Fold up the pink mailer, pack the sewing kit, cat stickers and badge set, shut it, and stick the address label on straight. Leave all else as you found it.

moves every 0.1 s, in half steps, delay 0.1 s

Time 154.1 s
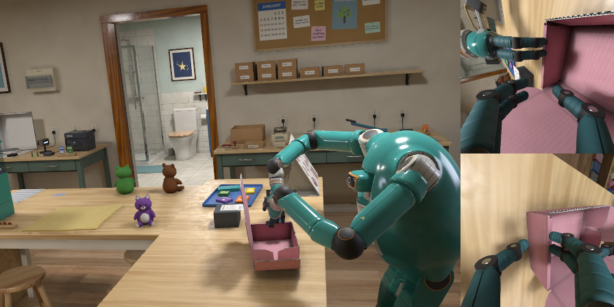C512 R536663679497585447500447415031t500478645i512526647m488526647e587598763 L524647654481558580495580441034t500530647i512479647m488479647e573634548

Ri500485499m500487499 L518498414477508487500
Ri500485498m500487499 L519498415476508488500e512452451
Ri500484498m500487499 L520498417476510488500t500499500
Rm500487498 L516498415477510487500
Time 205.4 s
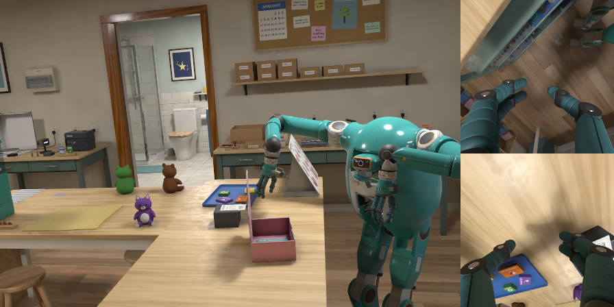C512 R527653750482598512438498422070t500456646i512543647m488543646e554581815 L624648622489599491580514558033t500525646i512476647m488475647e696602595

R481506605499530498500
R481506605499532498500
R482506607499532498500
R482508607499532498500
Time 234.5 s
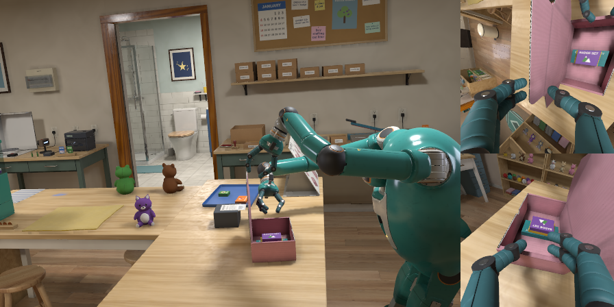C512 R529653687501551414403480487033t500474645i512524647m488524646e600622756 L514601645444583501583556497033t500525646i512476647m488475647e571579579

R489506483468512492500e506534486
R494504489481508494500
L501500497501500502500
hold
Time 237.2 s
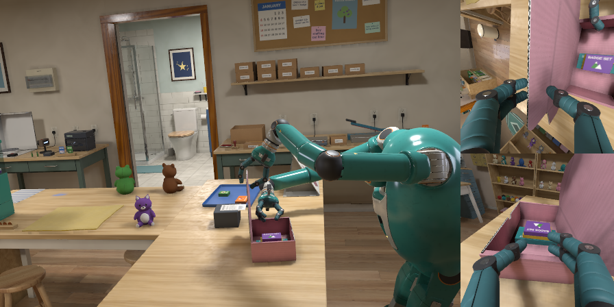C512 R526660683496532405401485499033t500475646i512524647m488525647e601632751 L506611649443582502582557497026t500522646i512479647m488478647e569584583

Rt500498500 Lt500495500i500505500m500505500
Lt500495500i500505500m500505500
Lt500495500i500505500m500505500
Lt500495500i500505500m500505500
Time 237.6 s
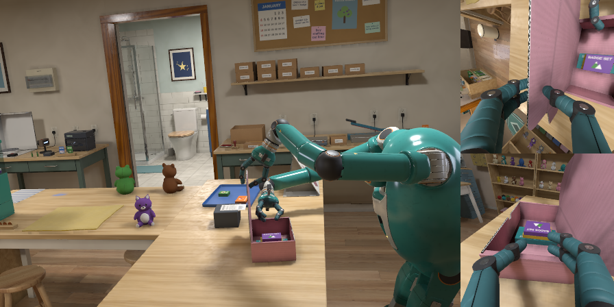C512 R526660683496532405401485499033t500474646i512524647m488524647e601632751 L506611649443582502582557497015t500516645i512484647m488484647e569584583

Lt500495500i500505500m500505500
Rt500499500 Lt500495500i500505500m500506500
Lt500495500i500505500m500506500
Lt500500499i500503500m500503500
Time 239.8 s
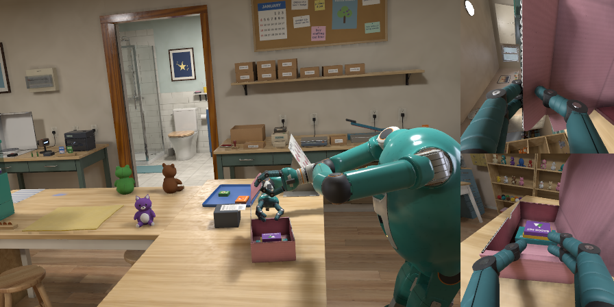C512 R527660683496532405401485499033t500475646i512524647m488525647e601631750 L517617648401514504514599500000t500504642i512489647m488489647e571601572

L495558498499498537500e504556516
L487554500501500536500i500514494m500514494e506552520
L482550500502500538500t500494498e506550524
L477548499500500538500i500512495m500512494e506548528
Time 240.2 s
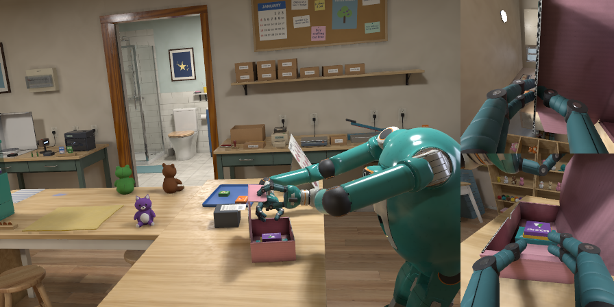C512 R526660683496532405401485499033t500475646i512524647m488525647e601631750 L517625648401489503489599501000t500506644i512491646m488491647e572612575

L478538501499500528500t500492497
Rt500498500 L487524500499498512500
hold
hold
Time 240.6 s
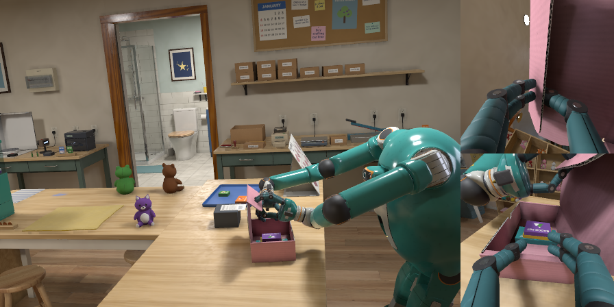C512 R526660683496532405401485499033t500475646i512524647m488525647e601632751 L514631649406465504465594502000t500508645i512491646m488491646e573619580

hold
Rt500501500i500498500m500498500 L514498497497500481500t500495498i500506498m500506498
Rt500506499i500494499m500495499 L537486496497500465500t500501500i500501500m500501500
Rt500510497i500491498m500492498 L555480498497500461500t500501500i500498500m500498500e498470474
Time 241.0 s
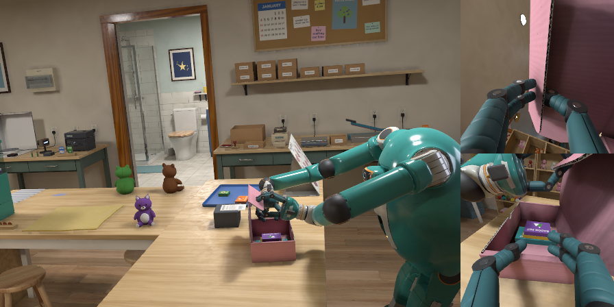C512 R526660683496532405401485499032t500475645i512524647m488524647e601632751 L517630648404472504472596501000t500508645i512491646m488491647e573619578

Rt500511497i500492498m500491498 L568480496496498462500t500503500i500497500m500497500e497474486
Rt500508498 L578484493497498468500t500504500i500496500m500496500e498484492
Rt500503500i500500499m500494499 L577492487498500471500t500509500i500492500m500493500e501496493
Rt500499501i500503501m500496500 L555494475505504470500t500512500i500487499m500488499e506494469
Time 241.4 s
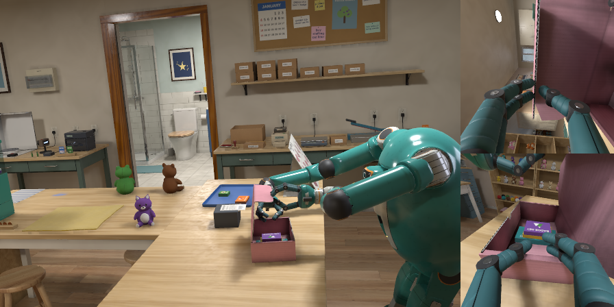C512 R526660683496532405401484499019t500483643i512516645m488522646e602632751 L532627647400497504497600500008t500512645i512487647m488487647e573613574

Rt500497501i500504501m500497500 L530494462510508468500t500510500i500491500m500491500e515486442
Rt500497501i500504501m500498500 L505494450514508467500i500495500m500495500e524476417
Rt500497501 L493494445516510467500t500503500e534466405
Rt500497501i500502501m500498500 L489492445516510467500e542456401
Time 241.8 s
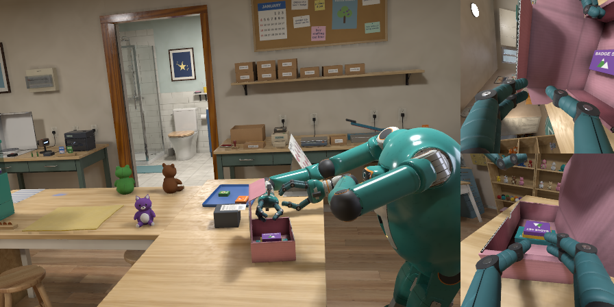C512 R526660683496532405401484499022t500482644i512519646m488523647e602632751 L538626640402517509518598507028t500522645i512477647m488478647e576610563

R502512504t500497501 L489494445516510467500e551450403
R503490514m500499500 L486494444518510466500
R502466529502502499500t500497501i500501500 L486496444519512467500
R496442540510510502500 L483490446518514470500
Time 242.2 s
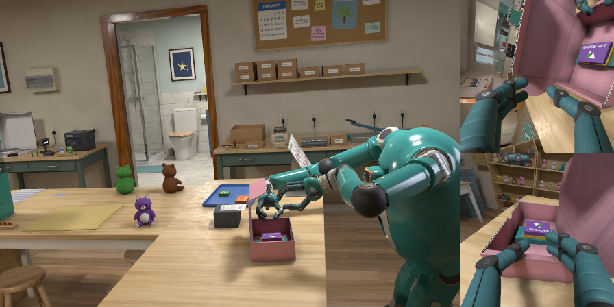C512 R526659685496532405401485499025t500479645i512521647m488522647e602631752 L535625626412541522545587518029t500524645i512477647m488478647e586600542

R492436540520518503500t500498501i500502500m500501500 L479494448517514468500
R488438542525522505500i500501500e522438559 L473496449518512466500
R485440544527524504500e521430552 L466496452518512466500
R483440545527524504500t500499500e519428544 L459496456518512466500
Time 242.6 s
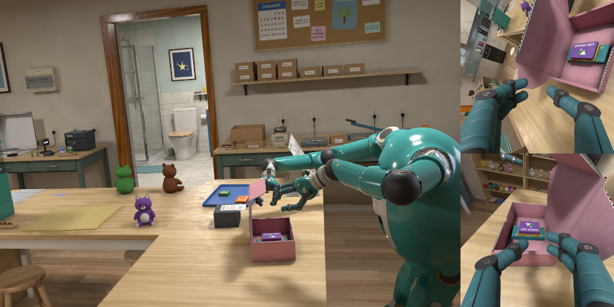C512 R524645694482546413402481510028t500477646i512522646m488523647e606622763 L531624615426557536566572523029t500524645i512477647m488478647e603588527

R485442544527524504500 L451498458518512466500
R485442544530524505500 L445498461519512467500
R484440542530526505500 L443496465519512467500
R480446535527526504500 L443500474517512468500
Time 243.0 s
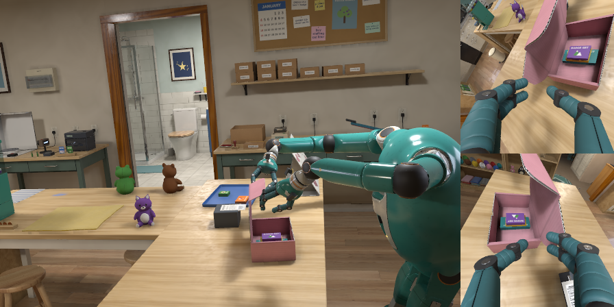C512 R520632705465561429406473523029t500476646i512522646m488523647e610606771 L521623606445567550583550525029t500524645i512477647m488478647e607583525

R473456526525522505500m500499500 L441502486516510471500
R453478497517514502500 L435512514509506482500
R438500472 L436516536
R456510473 L458514531
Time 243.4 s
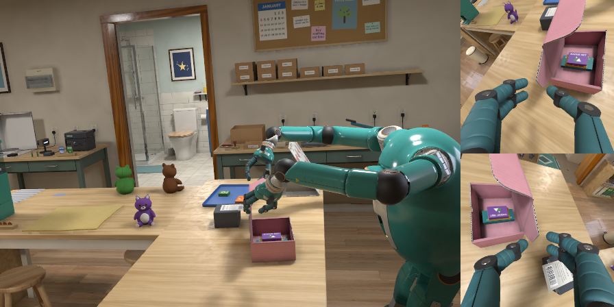C512 R512624707455570444411467531029t500476646i512522646m488522647e608595771 L508624606460570559592532523029t500524645i512477647m488478647e597588532

L485506510500500500500
R502498499
hold
hold
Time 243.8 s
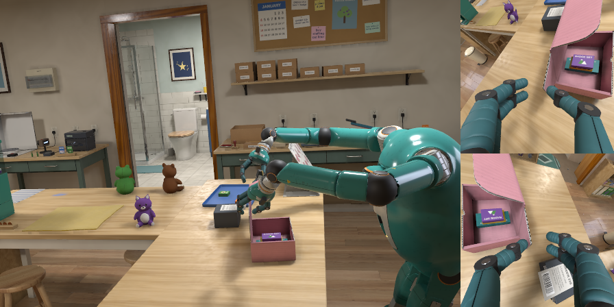C512 R509624705455570444411467531029t500476646i512522646m488522647e603596766 L504624609460570560592532523029t500524645i512477647m488478647e592591536

L498504501
R498504501
R499504503
hold
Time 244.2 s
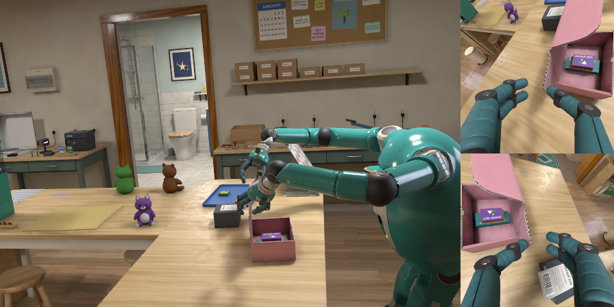C512 R508625705455570444411467531029t500476646i512522646m488522647e603596766 L504625609460570559592532523029t500524645i512477647m488478647e592591536

hold
R499514489 L499514512e497498504
R499528478 L501526524
R501534472501500502500 L502532530501500502500
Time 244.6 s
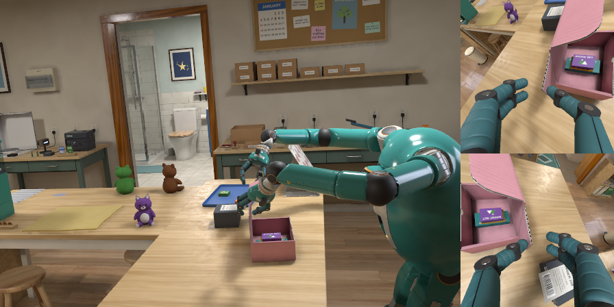C512 R508627703455570444411467531029t500476646i512522646m488522647e602596765 L504627611460570559592532523029t500524645i512477647m488478647e591590536

R501532472 L502534529
R504530473 L502532529
R501528477498502501500 L502530526498502501500
R501518486 L501518515
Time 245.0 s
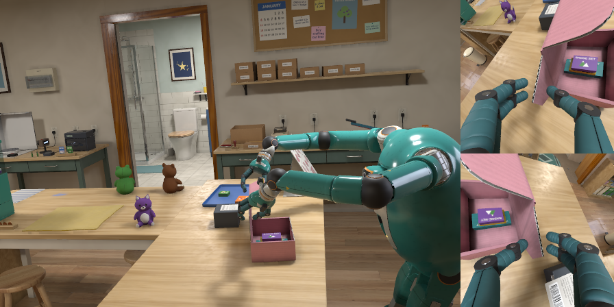C512 R508633698454570444411466531029t500476646i512522646m488522647e601600764 L504633616460569560591533523029t500524645i512477647m488478647e589593538

R501508493500500500500 L501508506
hold
hold
hold
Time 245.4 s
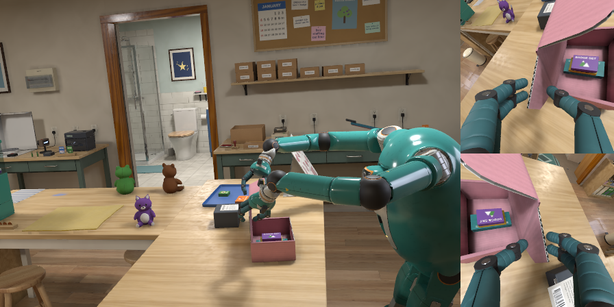C512 R509635696454569444411466532029t500476646i512522646m488522647e601601764 L505635618460570559591534522029t500524645i512477647m488478647e589594539

hold
R501498502
L500502500
hold
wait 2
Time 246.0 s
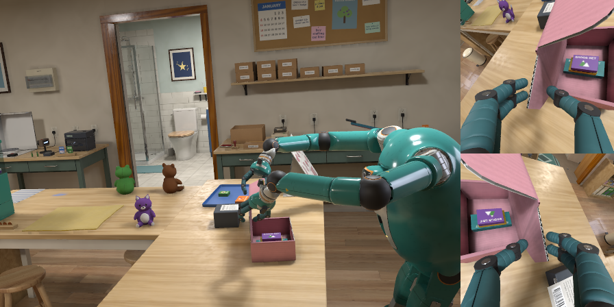C512 R509635696454569444411466532029t500476646i512522646m488522647e601601764 L505635618460570559591534522029t500524645i512477647m488478647e589594539

Rt500506500i500495500m500495500 Lt500495500i500505500m500505500
hold
Rm500495500 Lt500495500i500505500m500505500
Rt500506500i500495500m500495500 Lt500495500i500505500m500505500
Rt500505500i500495500m500495500 Lt500495500i500505500m500505500
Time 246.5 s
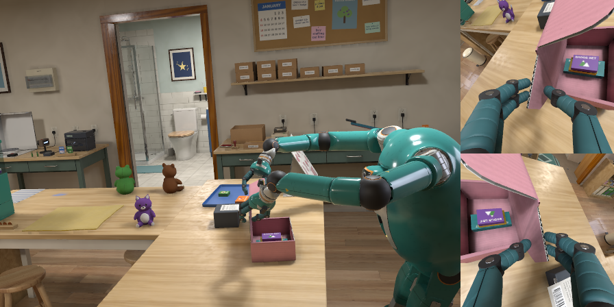C512 R509635696454569444411466532019t500482646i512518646m488517647e601601764 L505635618460570559591534522019t500519645i512482647m488482647e589594539

Rt500506500i500495500m500495500 Lt500495500i500505500m500505500
Rt500506500i500495500m500495500 Lt500495500i500505500m500505500
Rt500506500i500495500m500495500 Lt500495500i500505500m500505500
Rt500506500i500495500m500494500 Lt500495500i500505500m500505500
